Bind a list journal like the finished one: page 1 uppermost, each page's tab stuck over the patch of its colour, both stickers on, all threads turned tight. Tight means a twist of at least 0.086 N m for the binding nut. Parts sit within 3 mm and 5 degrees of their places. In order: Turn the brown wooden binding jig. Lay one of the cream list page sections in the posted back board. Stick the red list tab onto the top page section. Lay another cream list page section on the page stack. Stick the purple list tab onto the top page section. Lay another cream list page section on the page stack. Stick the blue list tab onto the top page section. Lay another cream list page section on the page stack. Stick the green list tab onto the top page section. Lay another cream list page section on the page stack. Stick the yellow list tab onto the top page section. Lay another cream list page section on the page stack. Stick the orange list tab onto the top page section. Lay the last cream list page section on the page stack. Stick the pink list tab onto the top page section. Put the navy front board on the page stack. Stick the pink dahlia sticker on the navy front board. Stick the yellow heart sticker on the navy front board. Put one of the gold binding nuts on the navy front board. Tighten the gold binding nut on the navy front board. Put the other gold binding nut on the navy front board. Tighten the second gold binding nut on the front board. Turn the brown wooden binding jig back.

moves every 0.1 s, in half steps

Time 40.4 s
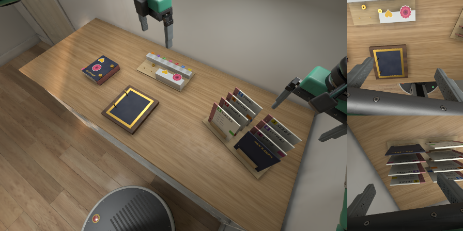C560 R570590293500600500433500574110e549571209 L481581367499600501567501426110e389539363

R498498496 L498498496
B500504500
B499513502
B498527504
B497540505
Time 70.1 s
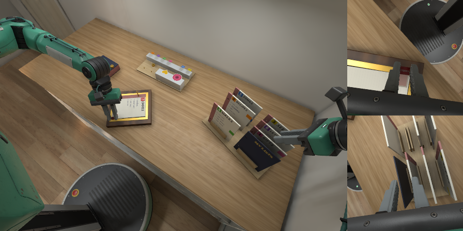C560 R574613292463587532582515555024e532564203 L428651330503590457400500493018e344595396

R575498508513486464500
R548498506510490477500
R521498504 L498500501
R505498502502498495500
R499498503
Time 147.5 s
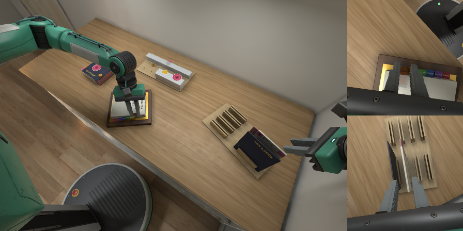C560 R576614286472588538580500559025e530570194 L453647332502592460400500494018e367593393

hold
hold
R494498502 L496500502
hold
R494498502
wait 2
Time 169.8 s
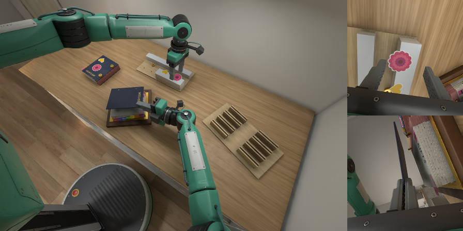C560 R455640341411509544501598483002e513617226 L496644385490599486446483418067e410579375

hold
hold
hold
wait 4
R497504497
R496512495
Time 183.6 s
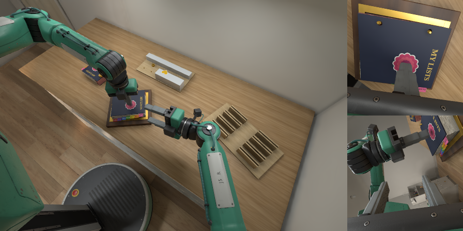C560 R470621319410509544501598482060e521604202 L445647348500600501600500506000e366587396

L497518499
L497514499
L498512501
L498510501
hold
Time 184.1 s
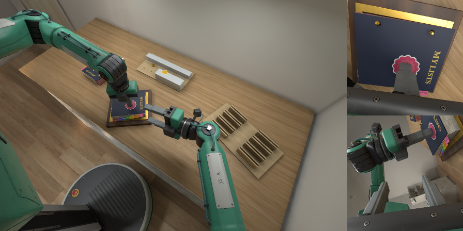C560 R470621319410509544501598482060e521604202 L445649347501600501600499505000e365589395

L498510501
hold
hold
L498512501
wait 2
L497502499500500500500
L499494498
L499492487
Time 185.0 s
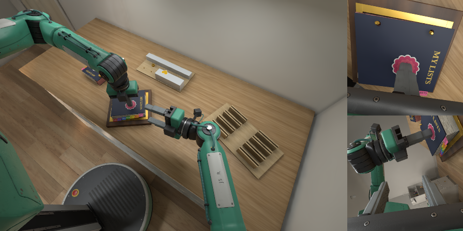C560 R471621319410509543501598482060e521604203 L445649347500600502600500506000e366589395

L499494477
L498500479
L498508490
L499512498
L498510501
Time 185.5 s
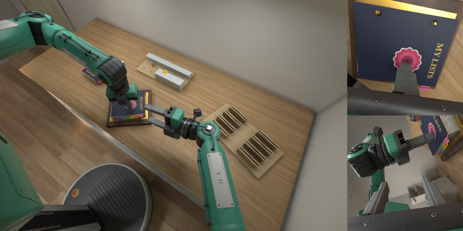C560 R470621319410509544501598482060e521604202 L445650344500600502600499506000e367590394

L498502501
L498492505
L497492525e488488507
L494494544e479482511
L495502535
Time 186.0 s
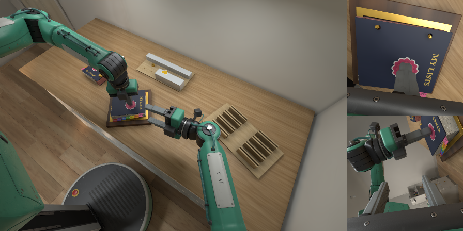C560 R470621319410509543501598482060e521604202 L445649350500600502600500505000e365588396

L497506514
L498510501
L499512498
L499514498
hold
hold
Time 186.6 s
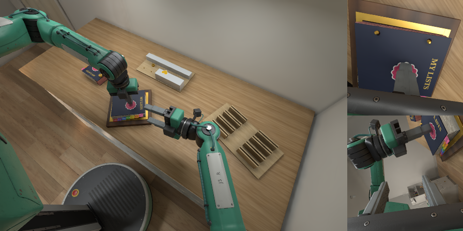C560 R470621319410509543501598482060e521604203 L445649351500600502600499506000e364588396

L497504499
L498494501
L500478506500502500500
L503462518499506498540
L510458541497516499540
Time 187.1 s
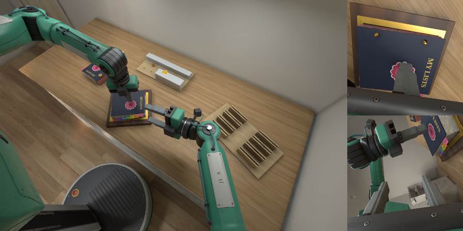C560 R471621319410509543501598482060e521604202 L445647352500600502600500504000e364586397

L520466565496526502536
L535476581494534502500
L547484589494540502500e522476502
L560488588494542502500e542478496
L569490584496540502500e556484490
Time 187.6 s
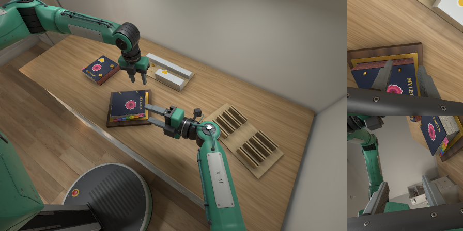C560 R470621319410509544501598482060e521604202 L456639373497600496596502473044e367579398

L574492575496536500500e569490485
L578496569496530500500e580492478
L579500565498526501500
L570504555500520500500
L551516540500514500500
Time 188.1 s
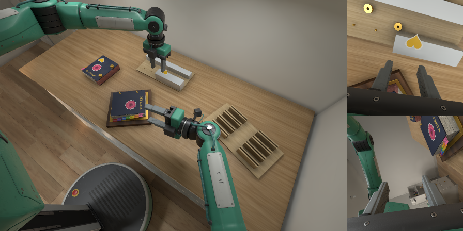C560 R470621319410509544501598482060e521604202 L475639390494600493586501449044e387577391

L531524524500510500500
L513524512
L502518504
L497510499
hold
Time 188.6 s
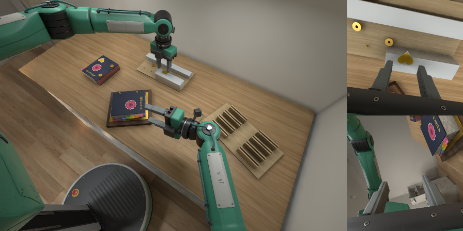C560 R470621319410509543501598482060e521604202 L482644395494600493583501445044e392579388

hold
L497506497501502497460
L497514497501502497460
L497518497500500500460
L497516497500500500479
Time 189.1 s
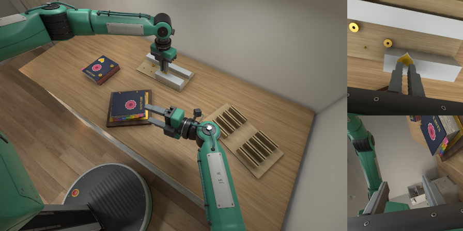C560 R470621319410509544501598482060e521604202 L482647394494600493583501444000e392581388

L497512497
L497508499
L498506501
L497506499
L493502494
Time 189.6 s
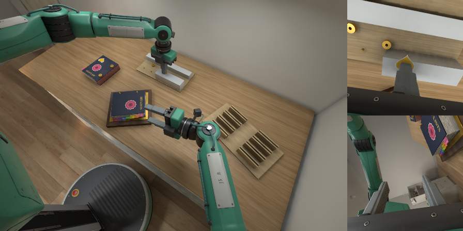C560 R470621319410509543501598482060e521604202 L481649394495600493583501444000e392582387

L489502489
L486502482
L482502477e492498506
L481502475
L482502477
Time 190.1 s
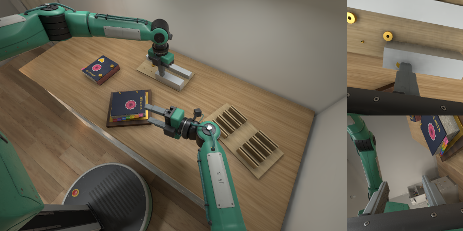C560 R470621319410509543501598482060e521604202 L478649390495600494583501444000e388582389

L488502481
L491500489
L495494493
L497486497500500500540
L497480497499500498540
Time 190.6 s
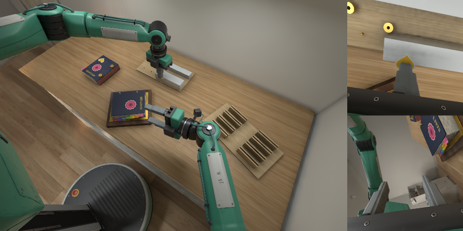C560 R470621319410509543501598482060e521604202 L477649387494600494583501444000e387582390

L494482496499500498540
L494490496500500500526
L496496495
hold
hold
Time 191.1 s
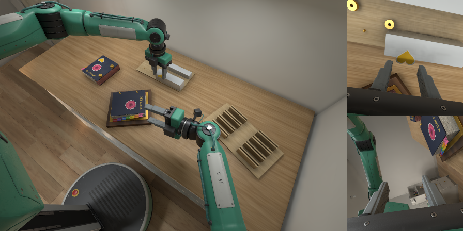C560 R470621319410509544501598482060e521604202 L476647387495600494583501444045e386581391

hold
L496502500
L495508498
L495512498498500501500
L497512499
L498510501
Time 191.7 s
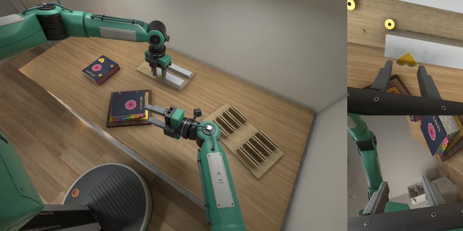C560 R470621319410509544501598482060e521604202 L476649386494600493583501444045e386582390

L497506499
hold
hold
L497498499500500500490
hold
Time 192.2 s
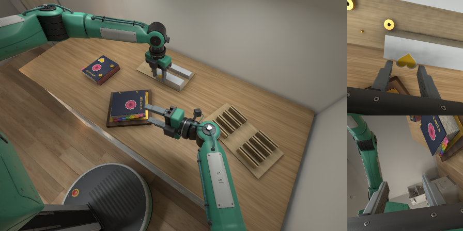C560 R470621319410509543501598482060e521604202 L476650386494600493583501444044e386583390

hold
L498498501500500500497
hold
L498498501502500499496
L499498498502500499508
hold
L497498499
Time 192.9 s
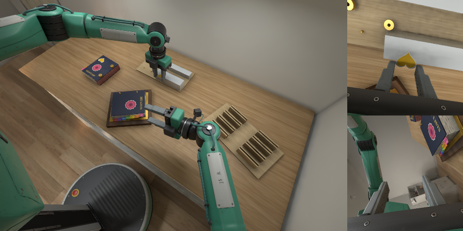C560 R470621319410509544501598482060e521604202 L476650387494600493583501444036e386583390

hold
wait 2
L497490499
L497480499
L495470493499508498500
L492464486499520498500
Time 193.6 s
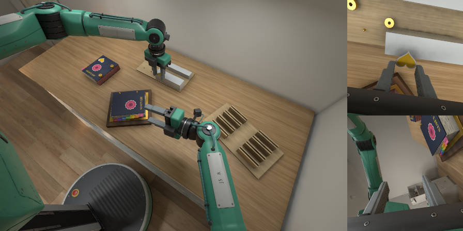C560 R470621319410509543501598482060e521604202 L476647386495600493581500442036e385582391

L486468477498538496500
L481478469498554496500e486486508
L476488462500566494500e484490509
L474494459500572494500e480494508
L474496457500574494500e483498507
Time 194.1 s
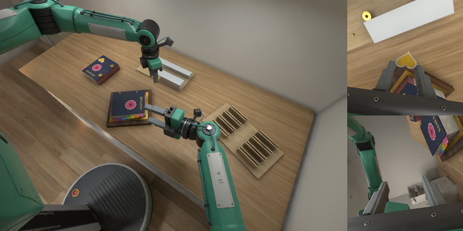C560 R470621319410509543501598482060e521604202 L470642377496600495536497407036e380578394

L474494457498574494500e485498506
L475494460498574494500e487496505
L475496465500574494500
L476496469501574493500
L476498473502576495500
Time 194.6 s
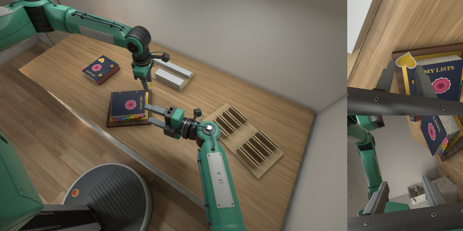C560 R470621319410509543501598482060e521604202 L464641368499600497469497405036e376577396

L478498477500576496500
L479496476501576497500e495488504
L479496476503576497500
L478496477502576495500
L478498477502574495500
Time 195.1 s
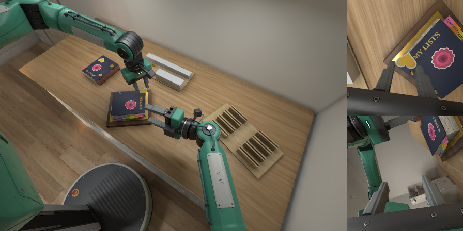C560 R470621319410509543501598482060e521604202 L458641362500600499415500448036e373575397

L479496476502574495500
L479496476502576495500
L478496477502576495500e489488505
L477498475502574495500e489488505
L476496473502574495500e489488505
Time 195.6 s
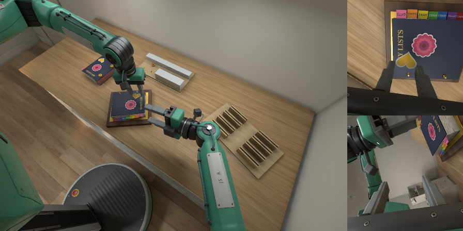C560 R470621319410509543501598482060e521604202 L453641355504600500401504515036e369573398

L472498473503576497500
L468496474506576498500
L464496471506576498500
L463498472506574498500
L462498470505574496500
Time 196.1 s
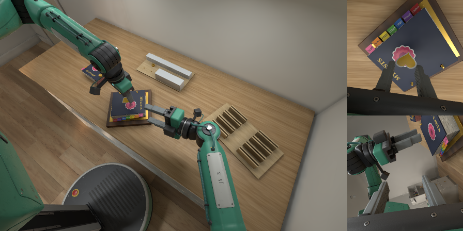C560 R470621319410509543501598482060e521604202 L444640349506600501434503575036e365571400

L463498472505572496500
L464500471506572498500e489484505
L467502472506568498500
L471508477506556498500
L479516485504540498500
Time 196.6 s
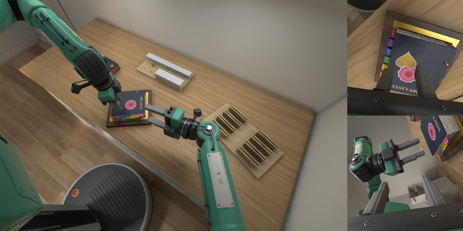C560 R470621319410509543501598482060e521604202 L436642342509600502487499599036e362568400

L488518492502522499500
L494514496500508500500
L497508497
hold
hold
L502504499
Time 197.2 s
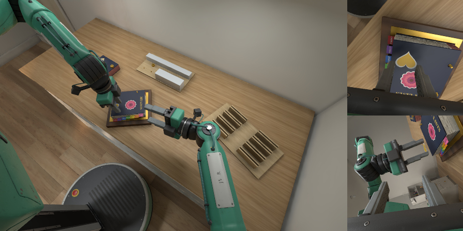C560 R470621319410509543501598482060e521604202 L435645342509600501494499600036e362570400

L504512498500498500500
L504518498
L502518499502496499500
L501514497
L499508498499500498510
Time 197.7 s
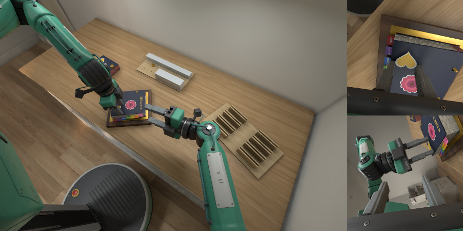C560 R470621319410509543501598482060e521604202 L436649341509600502492499600036e363572400

L500502500499500498509
L498500501500500500500
hold
L497498499
L497490499
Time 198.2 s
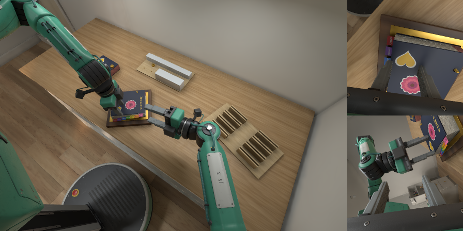C560 R470621319410509544501598482060e521604202 L436649341509600502492499600045e363573400

L497484499500500500460
L495486498502500499460
L490492497502500499476
L488500498
L490506497502502499500
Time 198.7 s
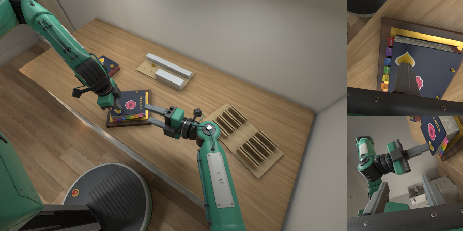C560 R470621319410509543501598482060e521604202 L435647341509600503492498600000e362571400

L493512499
L497514499
L497516499
L497518499
L497516499
